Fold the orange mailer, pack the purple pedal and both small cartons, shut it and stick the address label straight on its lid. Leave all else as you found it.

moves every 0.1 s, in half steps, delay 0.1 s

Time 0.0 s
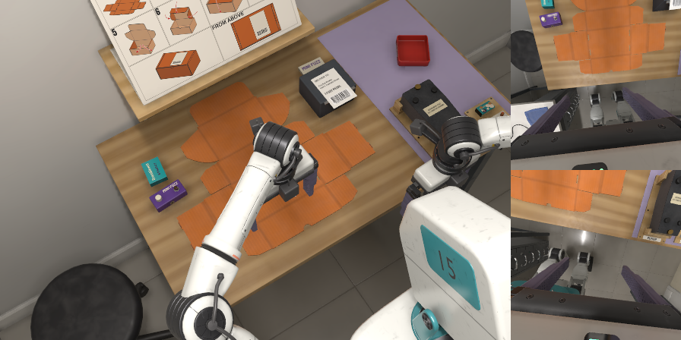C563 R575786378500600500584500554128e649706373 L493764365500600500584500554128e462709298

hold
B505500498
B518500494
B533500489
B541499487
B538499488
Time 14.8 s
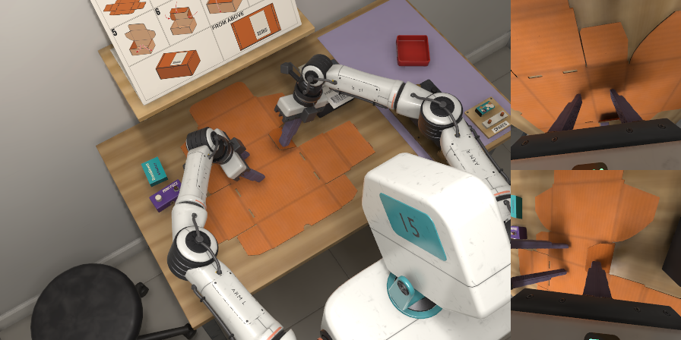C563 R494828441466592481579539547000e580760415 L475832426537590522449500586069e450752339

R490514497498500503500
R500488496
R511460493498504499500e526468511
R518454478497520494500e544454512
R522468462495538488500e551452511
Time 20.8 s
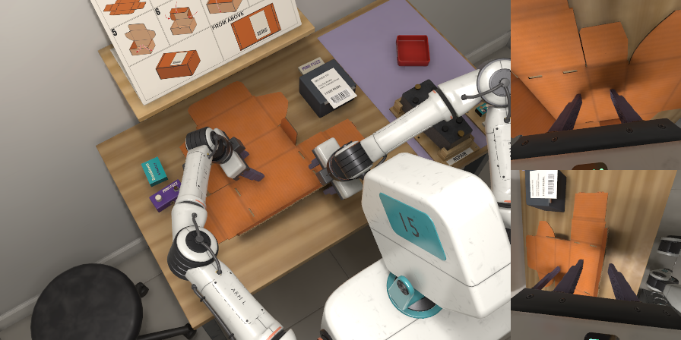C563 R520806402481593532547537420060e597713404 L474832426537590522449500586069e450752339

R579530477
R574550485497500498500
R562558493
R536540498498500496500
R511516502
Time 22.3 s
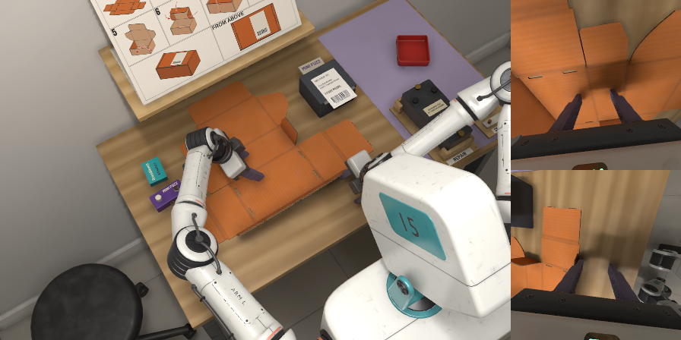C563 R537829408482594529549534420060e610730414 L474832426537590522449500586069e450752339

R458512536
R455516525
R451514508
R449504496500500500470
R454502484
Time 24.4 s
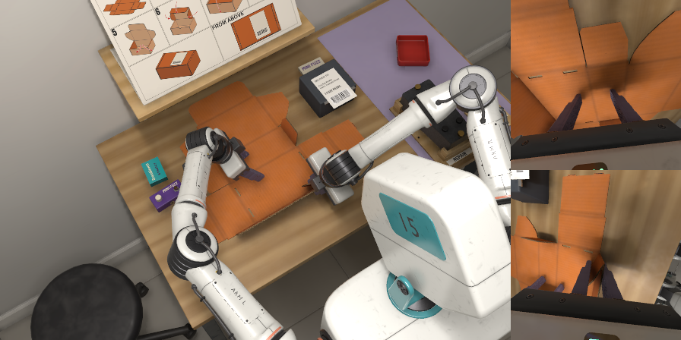C563 R515828409482594529549534420023e590731413 L474832426537590522449500586069e450752339

R511424481
R517410475
R513414482497500501500e532454481 L503536495
R490444517485498503500 L505522496
R467474557472496509537 L501502494499500502491
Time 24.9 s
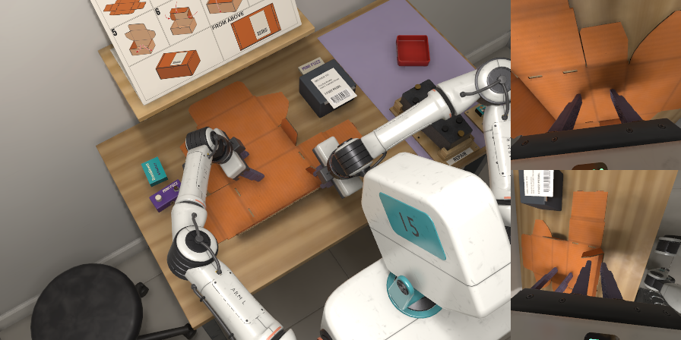C563 R518807404481594528549534420023e597721410 L474832426537590522449500586069e450752339

R456492576465496512500 L488468486
R453498572465494512500 L468432479
R450522550467494513500 L460412474501500503500
R449552528469496514500 L463418469500500504500
R454572510469496514500 L472432453500498512500e476434446
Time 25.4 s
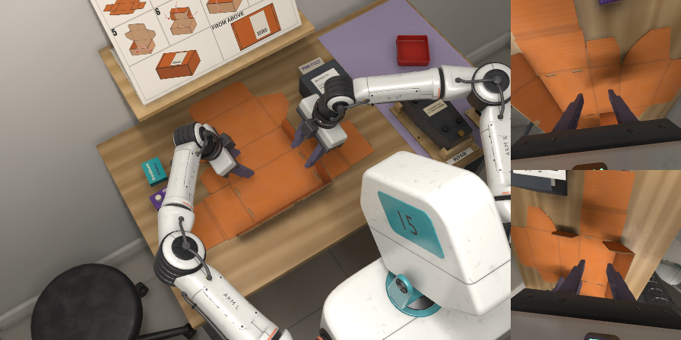C563 R505808420470595496550512414059e601735416 L468818421535591522449499586060e446744334

R461578496470494512500 L481448433502496520500e474422429
R466580487481496509500 L494466415503496523500e477424421
R471578486 L503480407501498522500e480436419
R483562490 L506486404501498522500e479458421
R495542497 L508488403501498522500e478476422
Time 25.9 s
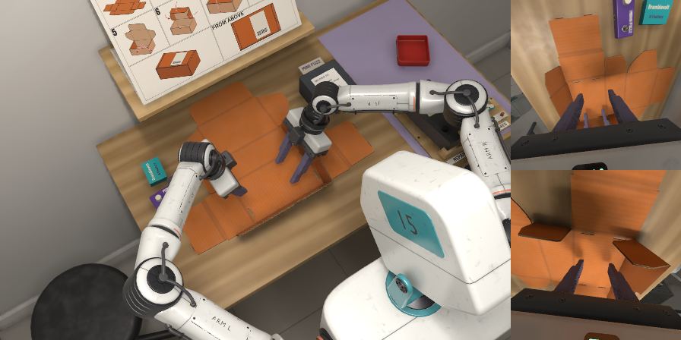C563 R496828419464590477553499415060e593753418 L465807401517595526448487584060e439725314

R500528500 L513490403501496522500e483482430
R502522501 L518492406500496523500e488486437
R502528501 L528498410500496523500e495488453
R502534501 L538506416500498523500
L546514421501498522500
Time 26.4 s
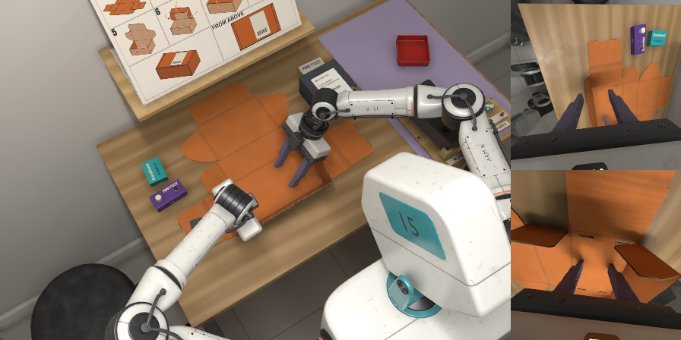C563 R495832419463590477552500415060e592756418 L470804375495596529449473581060e435720296

R502536501 L545528427500496521500
L535554449497496512500
L525574473497498505500e513502554
L513554489e506508538
L504520498e500504512
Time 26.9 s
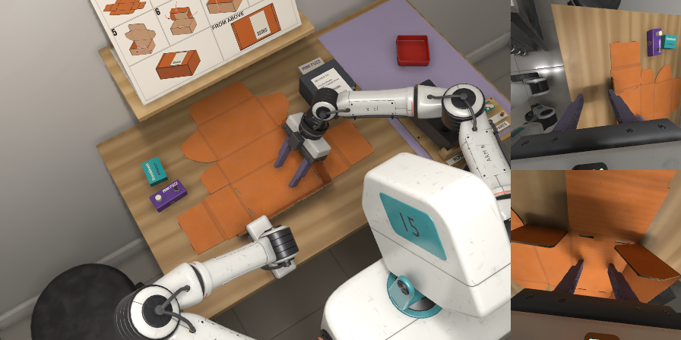C563 R495832419463590477552500415060e592756418 L480816361481594529452465580060e440715301

L499504502e498500499
Le499500497
hold
hold
L492526509e483530513
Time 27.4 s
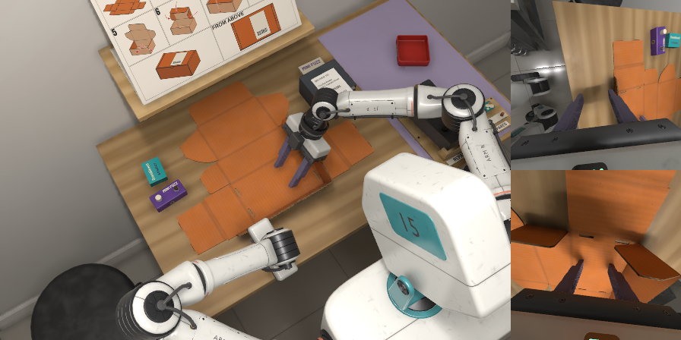C563 R495832419463590477552500415060e592756418 L480816361482594529451466580060e440715303

L488552516e474556529
L484564519500502500500e472566528
L484558519e479558520
L469536528e480544502
L457512537e477538484
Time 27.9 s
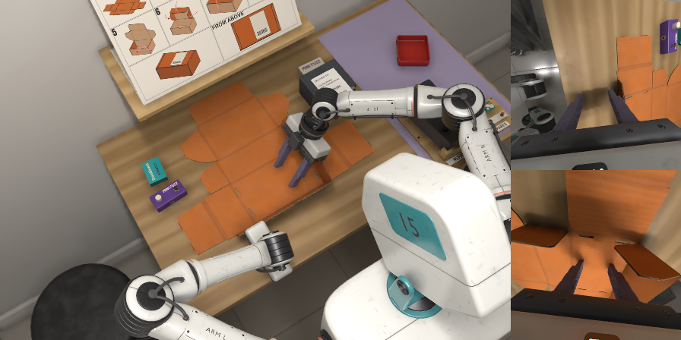C563 R495832419463590477552500415060e592756418 L477829364482594529452466581060e435728308

L462502541
L477502540
L489502542
L495508548
L504512549
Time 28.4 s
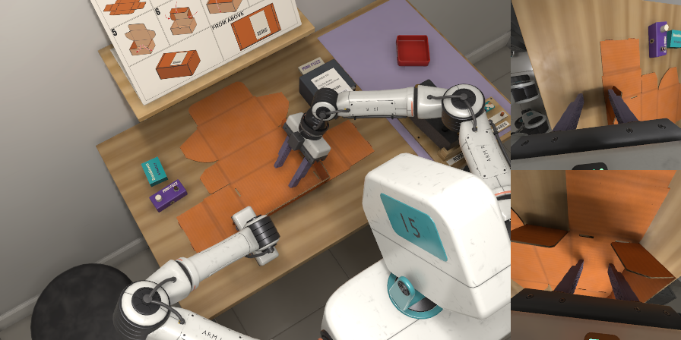C563 R495832419463590477552500415060e592756418 L470828374482593530452464580060e432733308

L512514542
L522506538
L527502532498500499470
L530502527
L535502523501502498460
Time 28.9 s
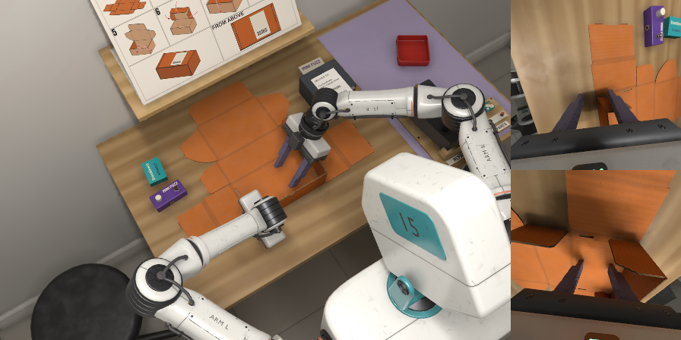C563 R495832419463590477552500415060e592756418 L475829384482594529451466580060e437734318

L533500519501502498460
L526500515500502500460
L520500514500500500469e518492520
L515498514
hold
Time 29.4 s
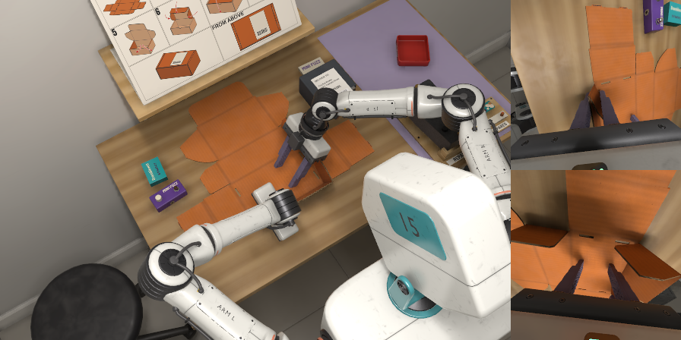C563 R495832419463590477552500415060e592756418 L483829388482594530452465580020e442733325

L501500505498502499504
hold
hold
hold
L496502502
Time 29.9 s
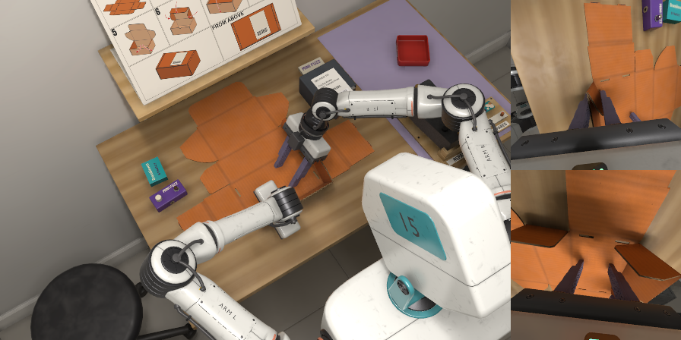C563 R495832419463590477552500415060e592756418 L484828388482594530452466581023e443733326

L494496506
L494484506500500500497
L503454495500500500496
L511424481
L515410474
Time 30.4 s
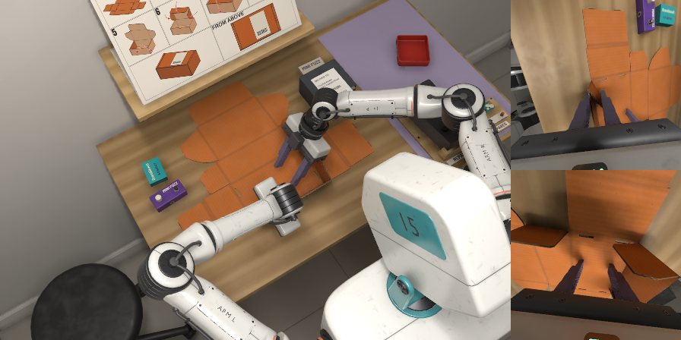C563 R495832419463590477552500415060e592756418 L484821387482594530452465581023e442730324

L508416475497502501500
L476446481493520500480e483480450
L443480490487540502500
L427498494487548502500
L424500495487550502500
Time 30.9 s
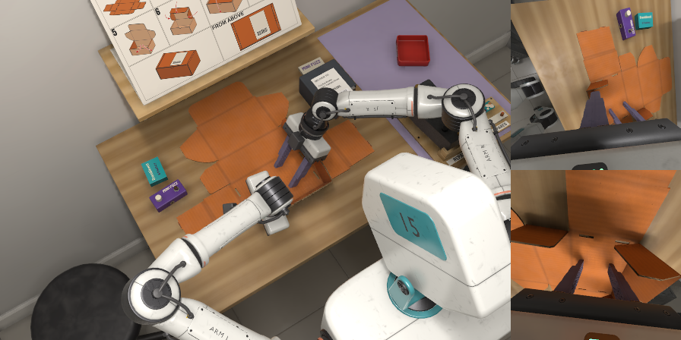C563 R495832419463590477552500415060e592756418 L478805382487595528470469590000e438724311

L426502500486550504500
L428506511486550504500
L435514527488550505500
L441518542488550505500
L449522551488550505500e510514543
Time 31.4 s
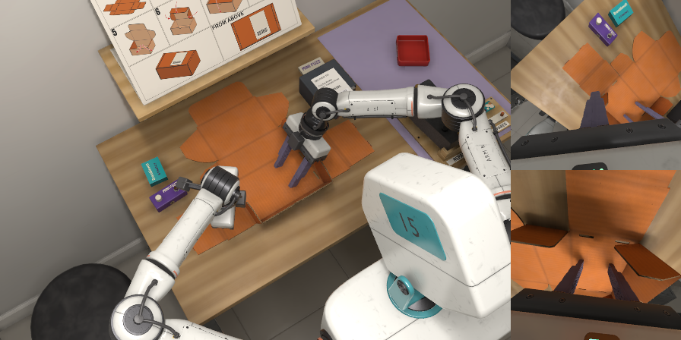C563 R495832419463590477552500415060e592756418 L460806384496598521514480597000e431732302

L453524556488550505500
L453526556488550505500
L452526558488550505500
L452526558488550505500
L453528556488550505500
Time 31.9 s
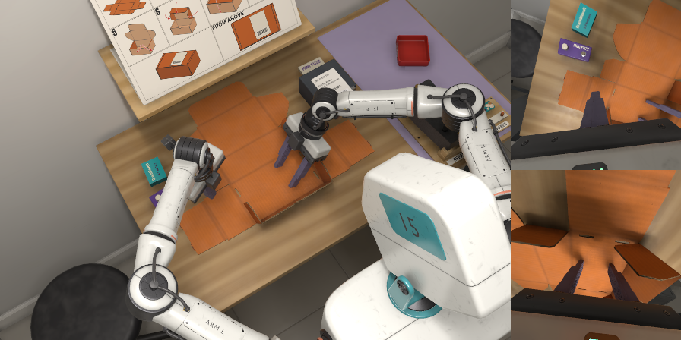C563 R495832419463590477552500415060e592756418 L448812399501600510557492581000e435738316

L457538549489550503500
L464548542491548504500
L477562528493536505500
L487566514495522504500
L494546506
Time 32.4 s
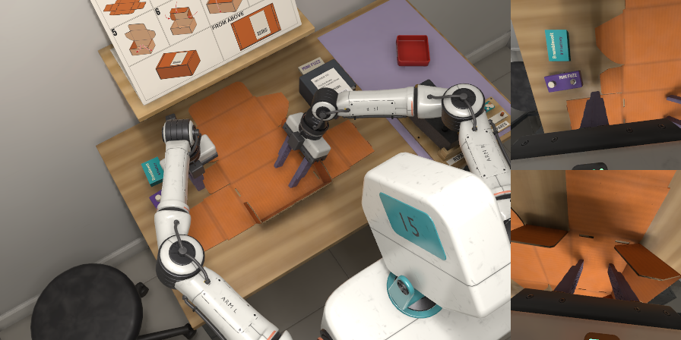C563 R495832419463590477552500415060e592756418 L440824408500600500585500553000e445748334

L496518502502502501500
hold
hold
hold
hold
L497506505
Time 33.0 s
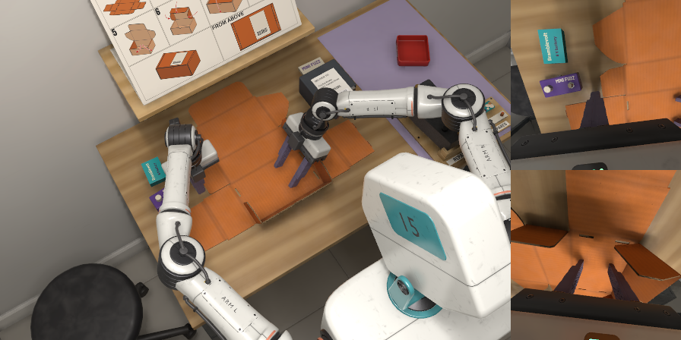C563 R495832419463590477552500415060e592756418 L440827408500600501586500551000e445751334

L496508507
hold
hold
hold
L498522503
L500538504
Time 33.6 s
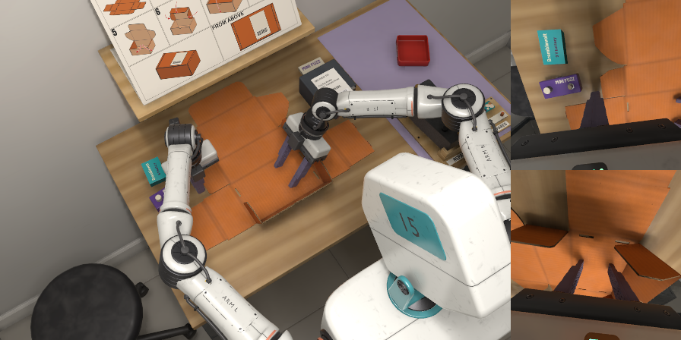C563 R495832419463590477552500415060e592756418 L439828409500600501586500551000e445751335

L501538505
L501526505
L505514507
L511510509
L515510511
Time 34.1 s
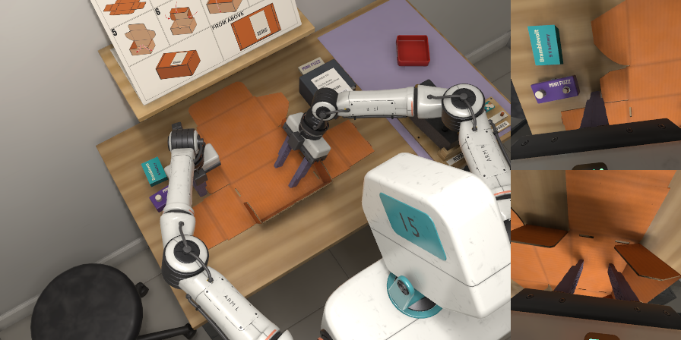C563 R495832419463590477552500415060e592756418 L440834409499600501586500551000e446755336

L518508513
L513504510
L513498510
L515490511
L516484512
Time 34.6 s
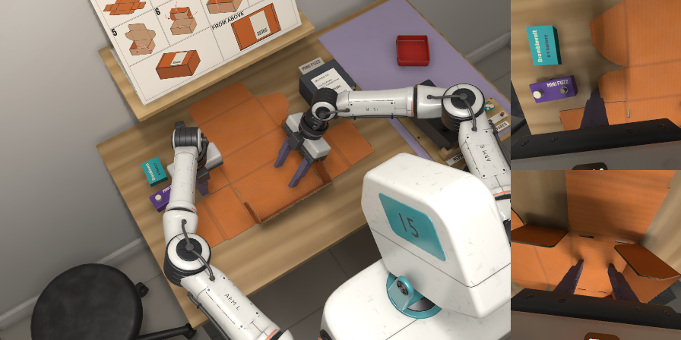C563 R495832419463590477552500415060e592756418 L441833410498600500586502552000e447754337

L520478514
L521474515
L527474518
L530476520
L533486522504500489500
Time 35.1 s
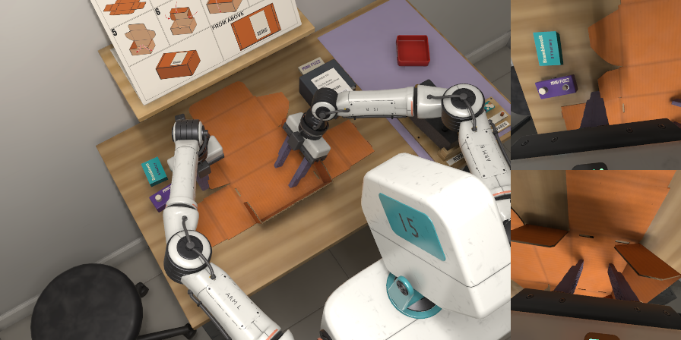C563 R495832419463590478552500415060e592756418 L442827411498600500586502552000e448751337

L537496524508500482500
L542504527511502477500
L549508531514502476500e490510494
L538504527514500476500e487508490
L534502525514500476500
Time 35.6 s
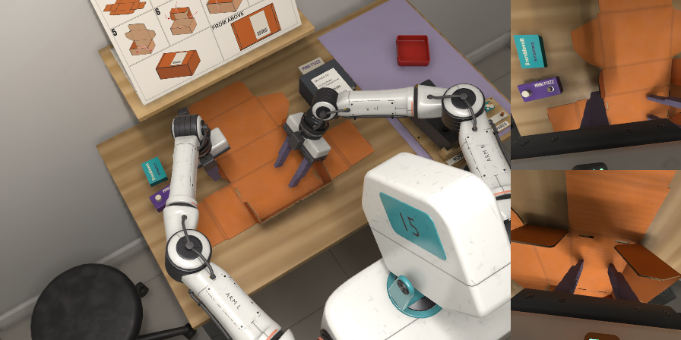C563 R495832419463590477552500415060e592756418 L451823416511599507585487551000e448751337

L534510525514500476500
L536516526514500476500
L532524524514500476500
L529528522513500478500
L524528519509500480500
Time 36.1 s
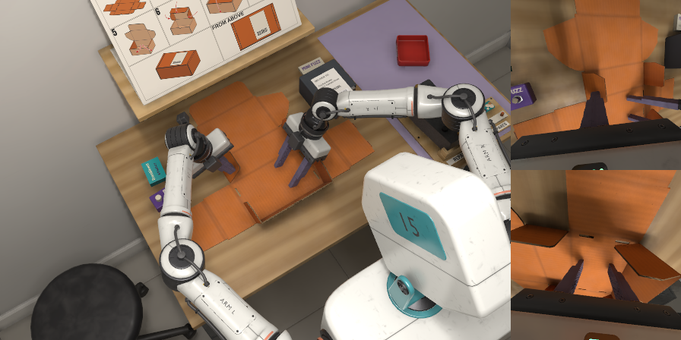C563 R495832419463590477552500415060e592756418 L461826422532592520580462547000e444757334

L517526515507500483500
L512522512505500491500
L508512507
L503480506496498514500
L499448506493496528532
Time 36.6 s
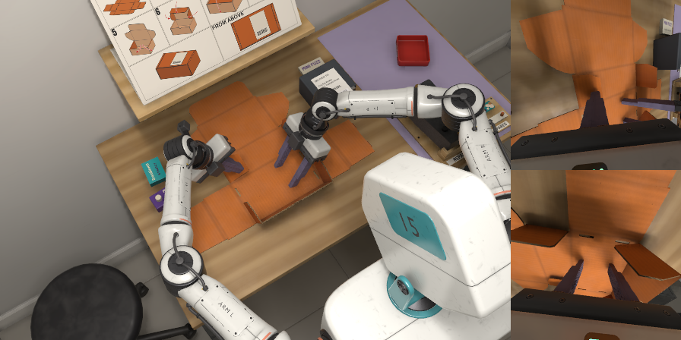C563 R495832419463590477552500415060e592756418 L466830425542587526575450544000e444763333

L496428507491496534500
L490432506490498536500
L472446504490498536500
L451466504491498534500
L434492501491496534500
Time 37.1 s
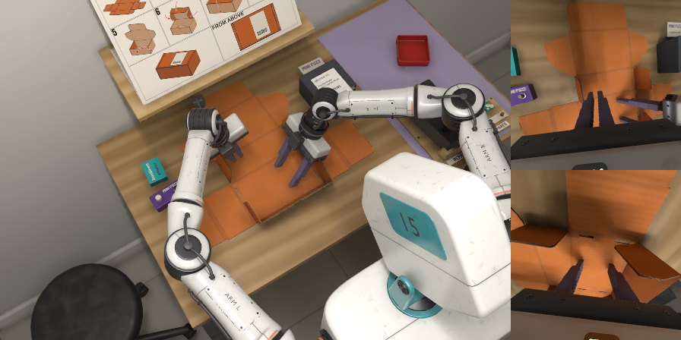C563 R495832419463590477552500415060e592756418 L463814426513597520585478549021e449747337

L433512500492496533500
L456516500495498520500
hold
L495504504
hold
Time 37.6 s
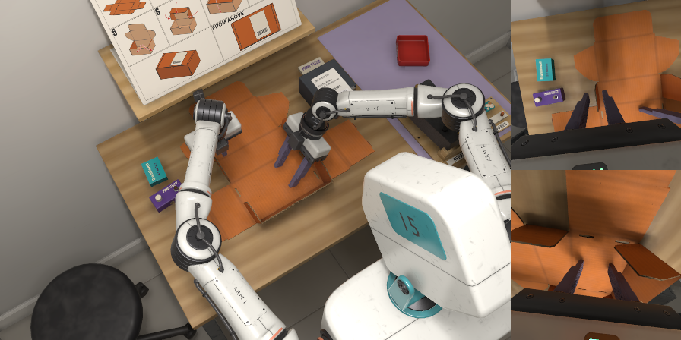C563 R495832419463590477552500415060e592756418 L451813425491598516586500551032e453744340

hold
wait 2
L499506502
hold
L498506503
hold
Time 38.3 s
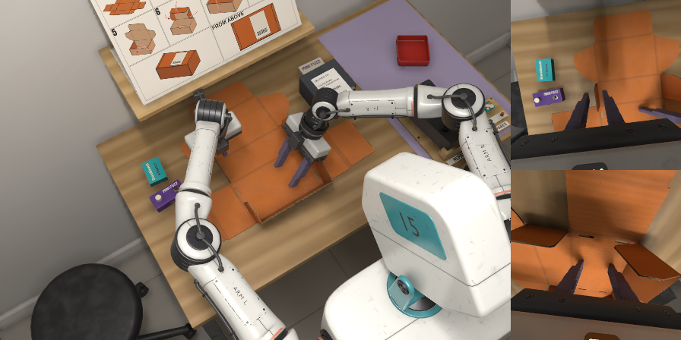C563 R495832419463590477552500415060e592756418 L451813425491598516586500551032e453744340

hold
hold
L497520505
L497536510
L497544510
L497544510
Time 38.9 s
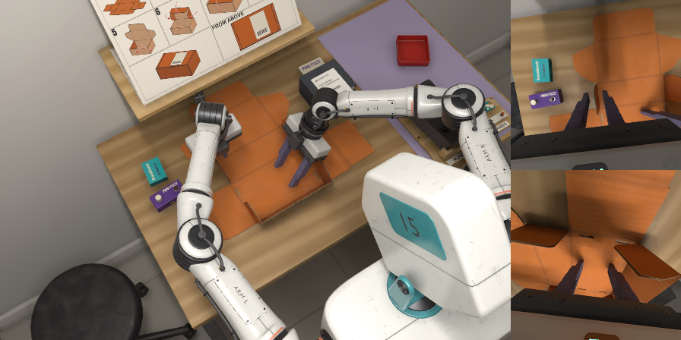C563 R495832419463590477552500415060e592756418 L451818426491598516586500551032e453746341

L495538509
L496532507
L497520505
hold
hold
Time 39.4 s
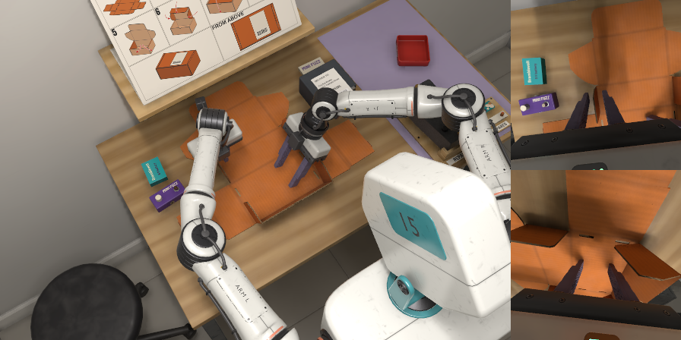C563 R495832419463590477552500415060e592756418 L451825427491598516586500551032e454750342

L498504503498500499468
hold
hold
hold
L495504501499500502500
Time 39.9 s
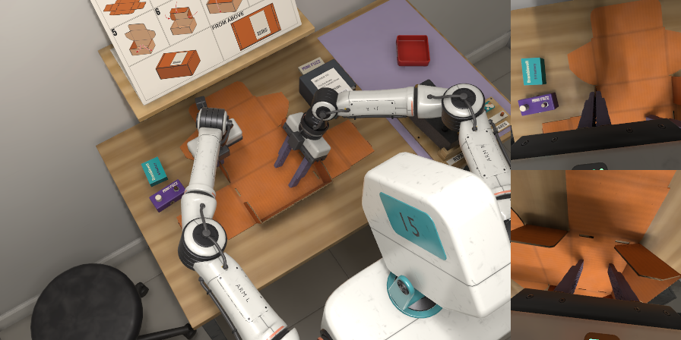C563 R495832419463590477552500415060e592756418 L451825427492598515586499551002e455750343

hold
hold
hold
L497500498499500502505
L499496495e495484493
L502490489
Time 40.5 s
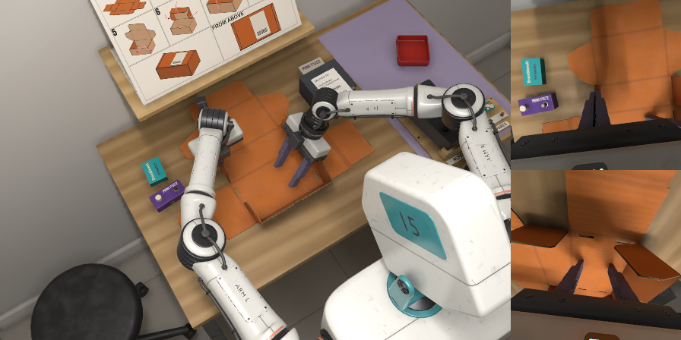C563 R495832419463590477552500415060e592756418 L451825427491598516586500551002e454750342

L506484485
L511480481497500498505
R502536501502502497500 L513480478497500498500
L517482475
L521482473
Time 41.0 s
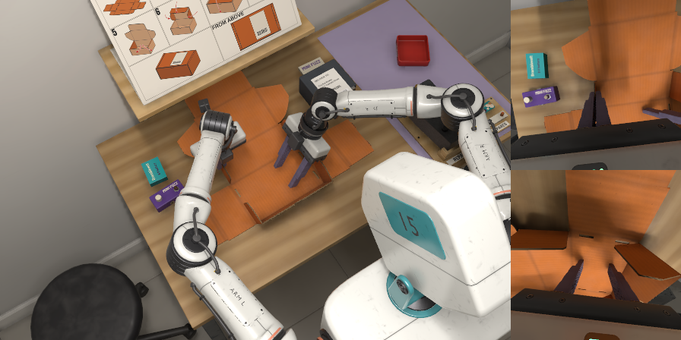C563 R495832418463590477553500415060e592756418 L454821423490598517586500552003e451745339

L522486471
L523490472
L522494474
L520498477
L514500485
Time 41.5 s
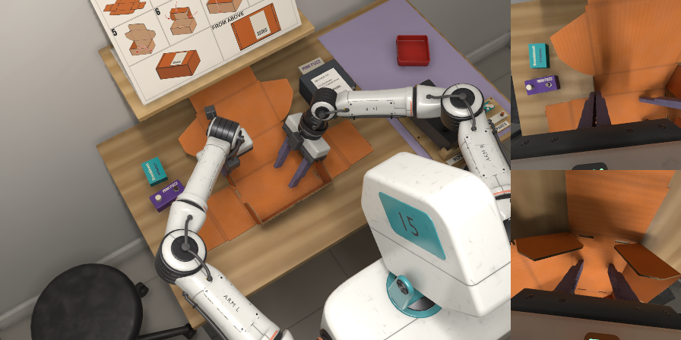C563 R495832418463590477553500415060e592756418 L458818416490598517585500552003e446741333

hold
hold
hold
R512502507 L507502500497500498490
R522470513 L505502499500500500500
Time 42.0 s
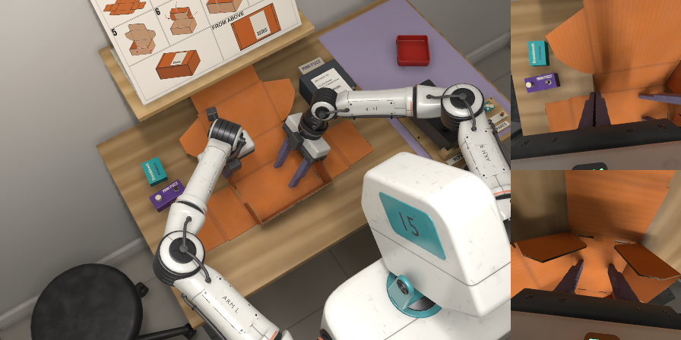C563 R495832418463590477553500415060e592756418 L458818415490598516586500551002e446740333

R527438518 L503504495514500508500
R526420515e528456500 L503506490528500516500
R523420516500498500500 L505506487530500520500
R526428511500498500506 L506508485528500519500
R535448484 L510510483528502519500
